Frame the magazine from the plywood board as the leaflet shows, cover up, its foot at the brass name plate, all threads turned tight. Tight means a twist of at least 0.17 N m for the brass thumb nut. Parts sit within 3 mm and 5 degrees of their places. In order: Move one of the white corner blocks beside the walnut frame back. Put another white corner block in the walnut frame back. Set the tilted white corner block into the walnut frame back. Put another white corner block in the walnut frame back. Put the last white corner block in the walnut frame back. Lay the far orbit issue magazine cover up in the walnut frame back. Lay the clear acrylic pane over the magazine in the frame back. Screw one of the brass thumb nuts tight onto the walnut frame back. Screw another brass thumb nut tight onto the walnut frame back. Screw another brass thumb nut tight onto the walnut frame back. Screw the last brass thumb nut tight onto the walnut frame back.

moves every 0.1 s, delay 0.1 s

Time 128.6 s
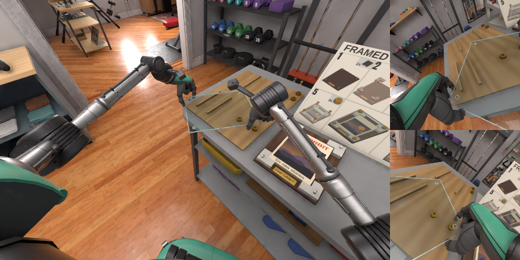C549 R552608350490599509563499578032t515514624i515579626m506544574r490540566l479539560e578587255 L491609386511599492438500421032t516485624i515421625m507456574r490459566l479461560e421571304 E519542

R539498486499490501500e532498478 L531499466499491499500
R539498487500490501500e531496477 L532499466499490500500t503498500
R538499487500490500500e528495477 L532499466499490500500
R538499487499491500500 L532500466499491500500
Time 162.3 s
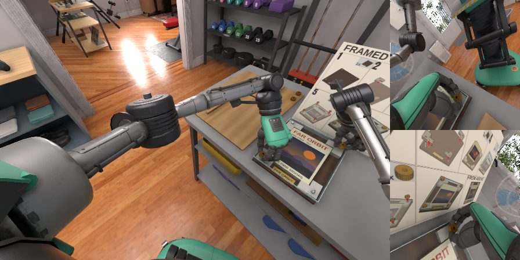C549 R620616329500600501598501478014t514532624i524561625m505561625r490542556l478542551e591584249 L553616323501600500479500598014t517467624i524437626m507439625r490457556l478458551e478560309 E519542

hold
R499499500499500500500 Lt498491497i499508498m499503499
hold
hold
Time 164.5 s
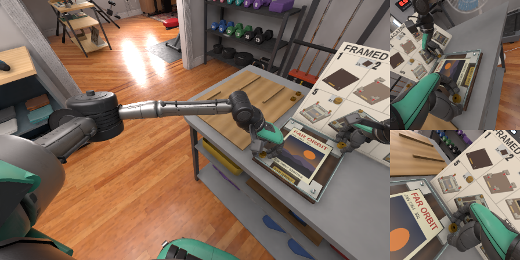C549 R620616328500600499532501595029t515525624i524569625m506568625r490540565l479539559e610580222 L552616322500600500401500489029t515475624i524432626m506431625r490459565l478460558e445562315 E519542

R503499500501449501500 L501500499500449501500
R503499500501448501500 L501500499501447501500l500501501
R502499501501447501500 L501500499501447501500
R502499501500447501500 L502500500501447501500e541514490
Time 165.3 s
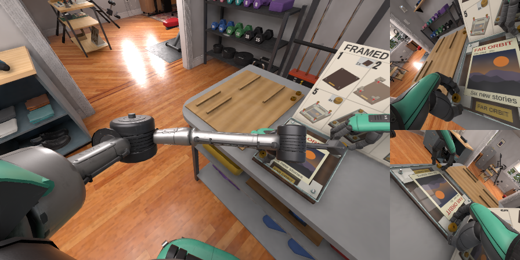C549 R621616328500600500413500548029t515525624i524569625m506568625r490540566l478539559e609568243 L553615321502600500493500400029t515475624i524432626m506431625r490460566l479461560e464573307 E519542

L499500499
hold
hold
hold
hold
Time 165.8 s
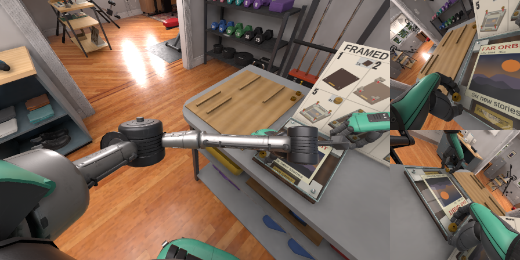C549 R621615329500600500408500538029t515525624i524569625m506568625r490540566l478539559e607564250 L553615321500600500504500400029t515475624i524432626m506431625r490460566l479461560e469574305 E519542

R498499500t500504500i500495500m500495500 L499500502t500495500i500506500m500505500
R496499500500499500500 L498500505500499500500
Rt500504500i500495500m500495500 Lt500495500i499507499m500505500
R498500500t500503500i500495500m500495500 Lt500496500m500505500
Rt500503500i500496500 Lt500498499m500501499
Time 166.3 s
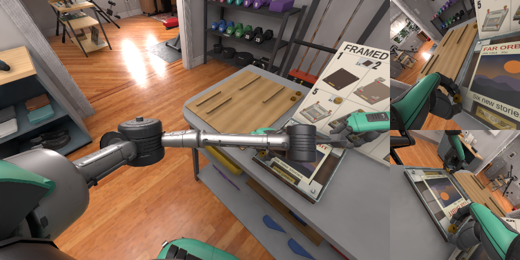C549 R620615329500600500407500538020t515529624i524564625m506564625r490540566l478539559e607564250 L553615322500600500505500400019t515471624i524438626m506436625r490460566l479461560e468574306 E519542

R500500500500502500500t500502499i500499499m500499499 L499500500500502500500t501492498i499505499m500502499r500500498l500499498
R500500500500510500500t501509498i499497499m500497498r500500498l501501498 L499500500500510500500t501485495i499508497m500505497r500500497l501500497e491495506
R500500499500520500500t502515496i499494498m500494497r500500497 L499499500500520500500t501484495r500500497l501500497
R500500499500534500500t502515495r500500497l501501497 L499499500500534500500t501484495i499509497m500505498r500500497l501499497
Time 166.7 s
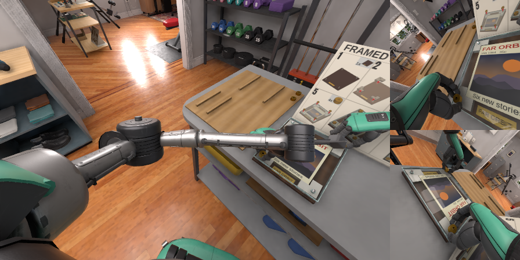C549 R620615329500600500410500543016t515530624i524561625m506561625r490540565l479539559e607566248 L552616322500600500499500400016t515469624i524439625m506439624r490460564l479461558e467573306 E519542

R499500499500546500500t502512496r500500497 L499499500500546499500r500500497l501500498
R499499499500552500500t502513496i498494498m499493497r500500497l500500498 L498499500500552499500r500500497l500500498e457485513
R498499499500553500500r500500497l500500498 L498499500500553499500r500500497l500500498
R498500499501553500500t503514496i499492498m500491497r500500497l500500498 L498499500500554499500
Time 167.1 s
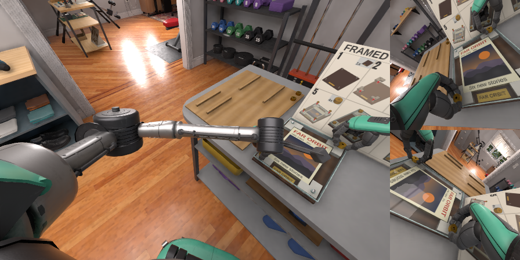C549 R620616328500600499448501585014t514532623i524561625m506561625r490540561l479540556e612573230 L552616323499600500445499417014t516468624i524439625m506440624r490460560l479461555e453569311 E519542

R498500499501552500500l500501498 L498499500500553499500i498510497r500499497l500499498
R498499499501550500500r500501497l500501498 L498499501500550499500e489478508
R498500500500548499500 L499499501499548499500
R498500501500547499500l500501498 L500499502499547499500t500486496r499499499l500499499
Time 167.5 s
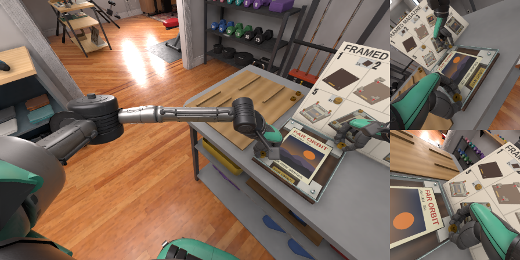C549 R619616328499600500518500598014t514532624i524560625m507561625r490541558l479541553e612577220 L552616323499600501403499476014t516467624i524438625m506439624r490459557l479460552e444562315 E519542

R499500501500546500500t504515495r500501499 L500499502499546498500
R499500501499547500500 L500499502500547499500
R499500501499550500500 L501499502500550499500m500505498r500498499
R499500501499553499500r499501499 L501499502500553499500
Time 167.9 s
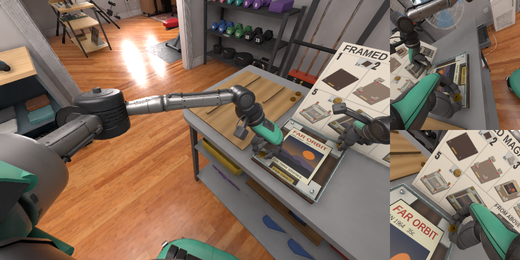C549 R619616328499600501575500567014t514532624i524560625m507561625r490542556l478542551e606583227 L552616323499600500408499540014t516467624i524438626m506439624r490458556l478459551e450561315 E519542

R499500502499554499500e473501547 L502499501499554499500
R498499502499549499500 L502499501500549500500
R498499502499540499500 L502499500500540500500e551484488
R498499501499528500500 L501499500500528500500
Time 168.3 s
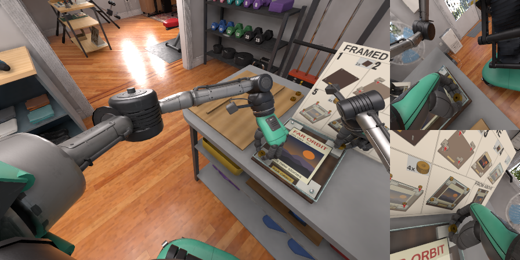C549 R620616329500600501600500500014t514532623i524560625m507561625r490543556l478542551e596584244 L552616323500600500458500591014t516467624i525438626m506439624r490457556l478458551e471559312 E519542

R498499501499514500500t505515496i498493497m499491496 L501499500500514500500
Lt498487495i498511496
hold
hold
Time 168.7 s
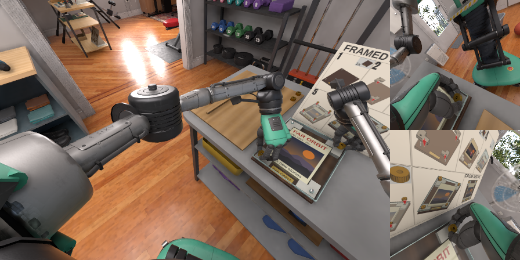C549 R619616329500600501597500475014t515532624i524561625m506561625r490543556l478542551e591582250 L552616323500600499481501598014t516467624i525438626m506439624r490457556l478458551e480556309 E519542

Rt502508498i499495499m500495498 Lt500492498i498506498m500503499
R499500501t500501500i500499500m500499500 Lt501499500i499500500m500501500
Rt500499500i500501500m500501500 Lt501501500i500499500m500499500
R499500501499497500500t500499500i500501500m500501500 L501499501500498500500t500501500i500499500m500498500
R499500500499490500500t500498500i500502500m500502500 L500499500500491500500t500502500i500498500m500498500
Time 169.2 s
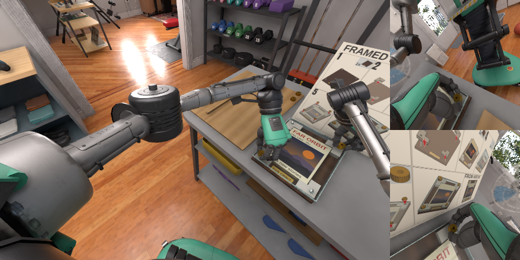C549 R619616329500600501597500475016t515531624i524562626m506563626r490543556l478542551e591582251 L552616323500600500481500598017t516469624i525437626m506438625r490457556l478458551e481556309 E519542

R500500500500481500500t500497500i500502500m500502500 L500499500500481500500t500502500i500498500m500497500
R500500500500466501500t500495500i500505500m500506500r500498502l500499501 L499500500500466500500t500505500i500495499m500496500r500501502l500501502e457506515
R500499499500454501500m500506499r500498506l501498505 L498500499500454500500t499504500m500496500r500502506l500501503
R500499498500448500500t500497500i500504500m500504500r500500505l500499504 L497499498500448500500t499503500i499498500r500501504l501503504
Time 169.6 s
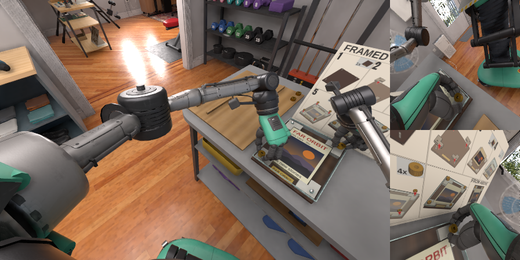C549 R619616329500600500600500502023t515528624i524565626m506566626r490542556l478541551e595584244 L553616323500600500456500590023t516472624i525433625m506435625r490457556l478459552e471557312 E519542

R500499498500448500500m500501500r500500503l500499502e529493457 L498499498499448500500m500498500r500503504l501501505
R501499499501451500500m500499500r500500502l501498503 L499499498499451499500r500502504
R501499499501454501500r500500502 L500500498500454499500l500500503
R501500499501455501500r500500502 L500500498500456499500m500499501r500500502
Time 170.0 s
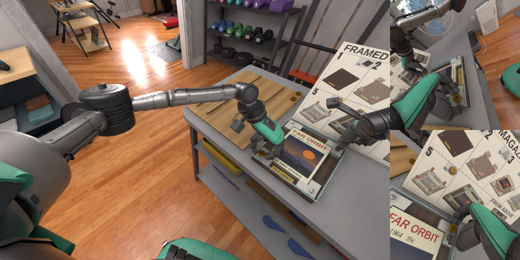C549 R619616328500600499574500567029t515525624i524569626m506570625r490541562l478539556e606582228 L552616323499600500408499539028t515475624i524431625m506432625r490460563l479461557e451558316 E519542

R502499499500456500500r500500502l500500501 L499500498499456500500r500500502l500500501
R502499500500455500500r500500502l500501501 L499499498499455500500
R502499500500453501500r500500502 L501500498500453500500r500499501
R503499500501451501500l500501501 L501501499500450501500
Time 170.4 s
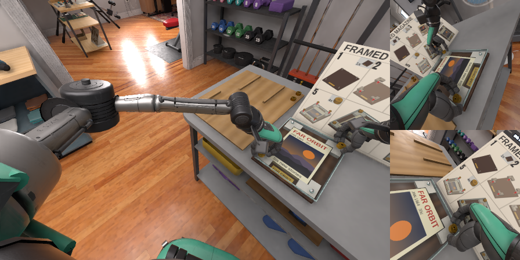C549 R619616328501600499520501598029t515525624i524569626m506569625r490541564l479538558e612576221 L552615323500600499403499477029t515475624i524431625m506431626r490461565l478461559e444556317 E519542

R503499500501449501500 L501500500500448501500
R502500501500448501500 L501500501501447501500
R501499502500447501500 L501501500501447501500
R500499501500449501500 L501501500500448501500e544513488
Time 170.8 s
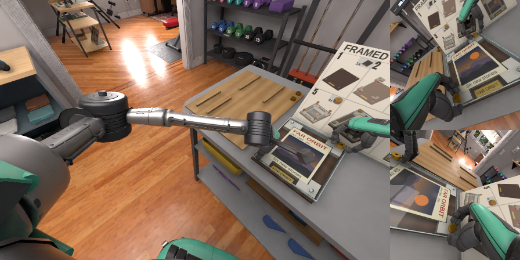C549 R620616328501600500451501587029t515525624i524569626m506569625r490541566l478539559e613573229 L552615323501600499441500419029t515475624i524431625m506431626r490460566l478461559e452563314 E519542

R500499501500457501500 L500500500500456502500
R500499501500468500500 L500500500500468502500
R499499500500483500500 L499501499500482502500
R499499499500494500500
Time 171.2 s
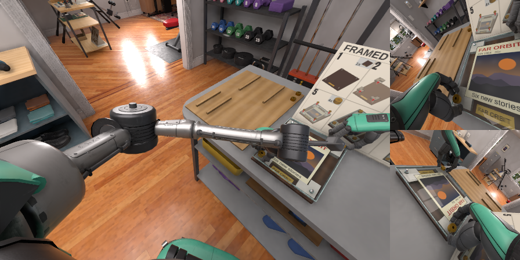C549 R620616329499600500410499543029t515525624i524569626m506569625r490541566l478539559e608565247 L553615323501600500498500400029t515475624i524431625m506431626r490460566l478461559e466568310 E519542

L499500499
hold
Rt500503500i500496500m500497500 Lt500498500i500503500m500504500
R499500499t500504500i500494500m500495500 L498500501t500496500i500505500m500505500
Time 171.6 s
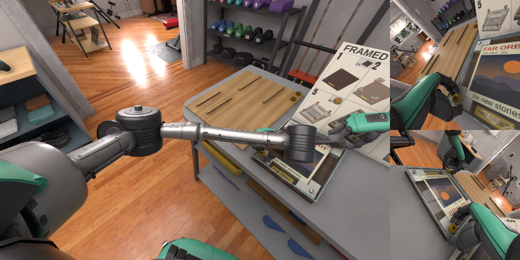C549 R620616329499600500407499538029t515525624i524569626m506569625r490541566l478539559e607564249 L552616323500600500504500400029t515475624i524431625m506431626r490460566l478461559e468568309 E519542

R498499498t500504500i500494500m500495500 L497500502i500505500m500505500
R498499498500499499500t500504500i500494500m500495500 Lt500497500i500505500m500505500
Rt500504500m500495500 L499500500500499500500t500497500i500504500m500505500
R500500499500500500500t500499500i499499500m500499500 Lt500497500i500503500m500503500
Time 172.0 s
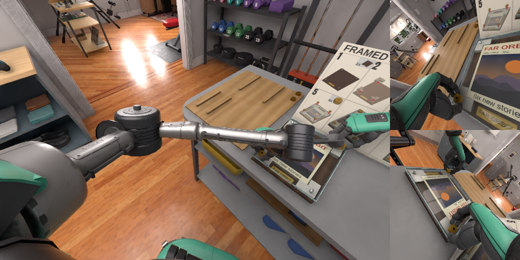C549 R619615328500600500407500538019t515529624i524562626m506563625r490541566l478539559e607565248 L552616323500600500504500400019t515471624i524437625m506437626r490460566l478461559e468568309 E519542

R500500500500503501500t501505499i499497499m500498499 L499500500500502500500t500498499m500501499
R500500500500511500500t501511497i499495498m500496498r500500497l501500497 L499500500500511500500t500492498i499505498m500504498r500500498l501500499
R500500499500522500500t501515495i499493497m500494497 L499500500500522500500t501486496i498508497m500507497r500500497l501500497
R500500499500536500500t501510497i499496498m500495498r500500497 L499500499500536500500t501485495i498509497r500500497e468489512
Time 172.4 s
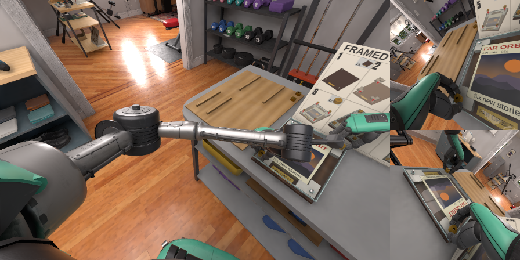C549 R619616328500600500410500543015t515530624i524560625m506562625r490541565l479539558e608566246 L552616323500600500499500400016t516470624i524438626m506440625r490460565l479461559e466568310 E519542

R500500499500546500500t502510498i499494499m499493498r500500497l501501498 L499500499499547500500t501484495i499509497m500506497r500500497l501500497
R500499499500552500500t502511497i499493498m499492497l501501498 L499500499499552499500i499510497r500500497
R500500499501553500500t502513496i499492498m499491497r500500497l500500498 L499500499499553499500t500486496r500500497l500500498e462484508
R500500499501553500500t502515495i498492497m500490496l500500498 L498500499500554499500r500500497l500500498
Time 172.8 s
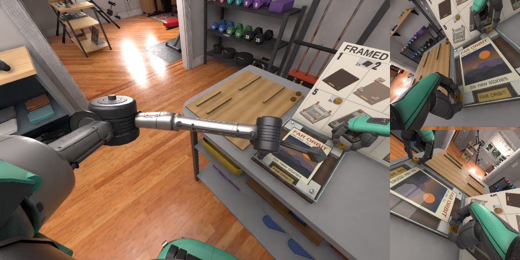C549 R619616328500600499449501586014t515532624i524559625m506563625r490541561l479540555e613573229 L552616323499600500443499418014t516468624i524438625m506441625r490460561l479461555e452563314 E519542

R500500499501552500500r500501497l500500498 L498500499500553499500e479479507
R500500499500548500500l500501498 L498500499499549499500t499487496i498510497m499508497r500499498l500499498
R500500499500545499500r500501498 L499499500499544499500
R500500500500544499500 L499499501500543499500
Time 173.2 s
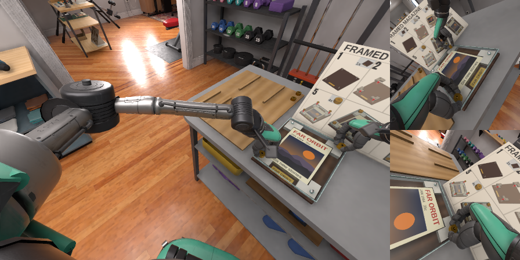C549 R619616328499600500519500598014t515532624i524559625m507562625r490541558l479540552e613575219 L551616323499600500403499477014t516467624i524437626m506440625r491460558l479460553e444555317 E519542

R500499500500544500500r500501499l500501499 L499499501500544499500i498512496r499499499l500499499
R500499500500545500500 L500499501500545499500
R500500500499548500500 L500499502500548500500
R500500501499551500500 L500499502500552500500r500499499l500499499e546501495
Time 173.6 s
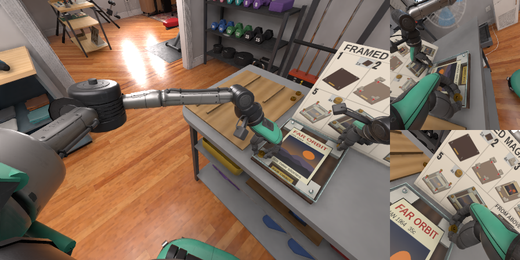C549 R619615328499600501573500568014t516532624i523559625m507562625r490542557l478542551e607581226 L551616323500600501407499537013t516467624i524438626m506440625r490459557l478459552e449557316 E519542

R500500501499553499500t501513496i499493498m499492497r499501499 L501499501499554500500
R500499501500550499500t501515496m499491497 L501499501499551500500
R499499501500541499500t501516495m499491496 L501499500500542500500
R499499501499530500500 L501499500501530500500
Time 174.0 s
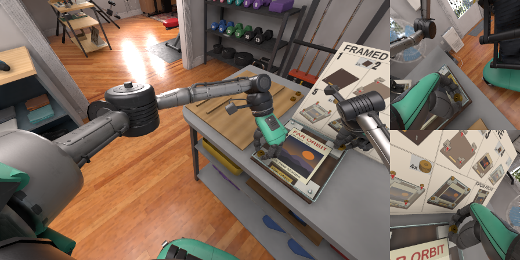C549 R619616328500600501600500503013t515532624i524558625m506562625r490543556l478542551e596584243 L552616324500600500455500590013t515467624i524438626m506441625r490458556l478458551e470557313 E519542

R499499501499516500500t502515495 L500499500501516500500
L500499500500506500500
Rt502514496
Rt502510497i499496498m500492496 Lt500487496m500505498r500499500
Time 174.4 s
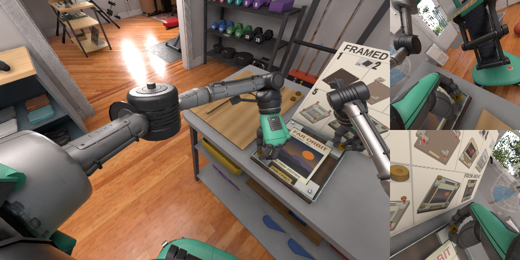C549 R619616328500600500597500475013t514532624i524558625m506562625r489543556l478542551e591582250 L552616324500600500482500598013t515468624i524438626m506441625r490458556l478458551e480555310 E519542

Rt501507498i499497499m500495498 Lt500493498i499506498m500503499
Rt500502500i500499500m500499500 Lt500498500i500502500m500501500r499500500
Rt500499500i500501500m500501500 Lt500501500i500499500m500499500r500501500
R499500500t500499500 L500499501500499500500t500501500i500499500
R499500500500496500500t500498500i500501500m500501500e505499496 L500500501500496500500t500502499i500498499m500498499
R499500500500488500500t500497500i500502500m500502500 L499500500500489500500t500502500i500498500m500498500
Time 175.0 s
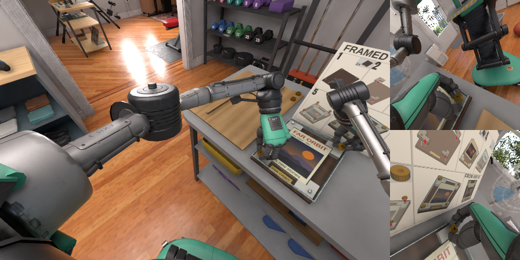C549 R619615328500600500597500475017t514531624i524560625m506565626r489543556l478542551e591582250 L552616324500600500482500598017t516469624i525436626m506439625r490458556l478458551e480555309 E519542

R500500500500478500500t500494500i500508500m500505500r500499502l500499501 L499500500500478500500t500505500i499495500m500492500r500501502l500501501e471502512
R500500499500464501500t501496500m500505499r500500504l500500503 L498499499500464501500l501503503
R500499498500453501500m500502499r500499504l500499503 L498499499500453501500r500501506l500501504
R500499498500448500500r501497504l501498505 L498499498500448500500m501499500r500501504l500501503
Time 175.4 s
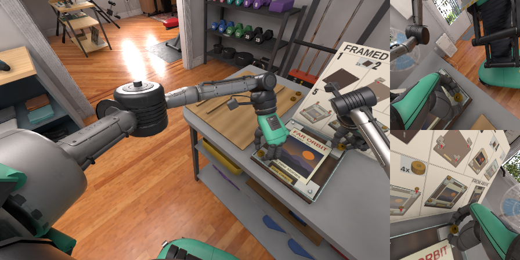C549 R619616328500600500599500514028t515526624i524568625m506570625r490542559l478541553e600584238 L552616324499600500446499584028t515474624i524431626m506432625r490459558l478460553e464557315 E519542

R500499498501448500500t500499500r501498504l501499503e529491457 L498499498500448499500l501501505e448497507
R501499499501451501500r500498503l500500503 L498500498499451499500i500501499r500500502
R501499499501454501500r500500502l500500502 L499500498499454499500r500500502l501500504
R501499499501456501500r500500502 L500500498500456499500r500500502l500500502e479493501
